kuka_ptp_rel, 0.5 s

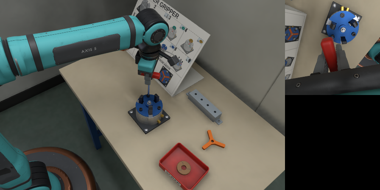R joints -1 -5 101 0 84 -136, 604 10 181, 0 1 -100, -68 -73 -1, 17. Camera 324 -507 840, 27 55 -79, 90 -44 0

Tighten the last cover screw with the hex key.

PTP_REL {A1 -0.19, A2 0.01, A3 0.03, A4 -0.34, A5 0.03, A6 -8.97}
GRIP(0.0)
